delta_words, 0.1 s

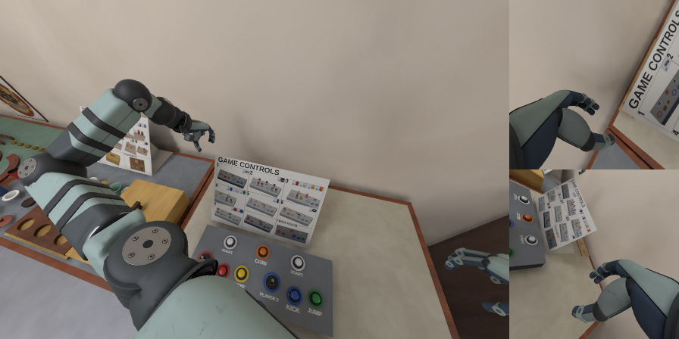R 409 386 46, 0 100 0, -24 0 97, 53, tips 13 6 105, 20 72 105, 5 72 105, -8 34 55. L -182 413 479, 0 100 -1, -55 -1 -84, 47, tips 13 -10 105, 20 -69 105, 5 -69 106, -8 -34 55. Base. Head 36 49. Camera 1518, 0 76 65, 100 0 0

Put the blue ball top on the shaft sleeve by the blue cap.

R away 1t500500500i500500500m500500500r500500500 L right 21 down 20 away 44 cw 7 open 3t500502500i500499500m500499500r500500500 B500500500
